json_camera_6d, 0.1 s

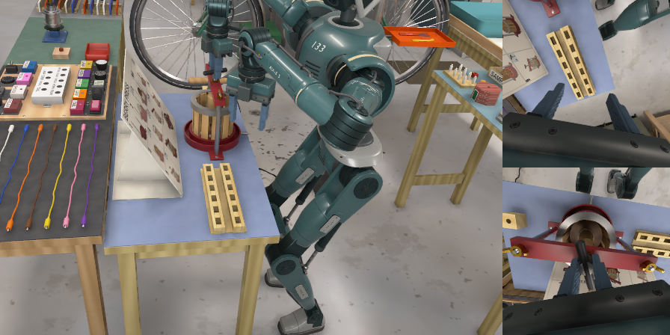R -111 -293 1463, -9 80 59, 52 54 -66, 21. L -10 -119 1197, -9 80 59, 91 30 -27, 70. Base. Camera 872, 9 -80 -59
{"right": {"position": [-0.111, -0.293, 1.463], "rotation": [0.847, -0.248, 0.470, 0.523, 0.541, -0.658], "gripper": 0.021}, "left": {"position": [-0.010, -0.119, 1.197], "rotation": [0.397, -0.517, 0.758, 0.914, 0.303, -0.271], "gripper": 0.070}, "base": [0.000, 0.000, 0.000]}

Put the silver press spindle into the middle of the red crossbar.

{"right": {"position": [-0.112, -0.293, 1.463], "rotation": [0.847, -0.248, 0.470, 0.523, 0.541, -0.658], "gripper": 0.061}, "left": {"position": [-0.010, -0.119, 1.198], "rotation": [0.397, -0.517, 0.758, 0.914, 0.303, -0.272], "gripper": 0.070}, "base": [0.000, 0.000, 0.000]}
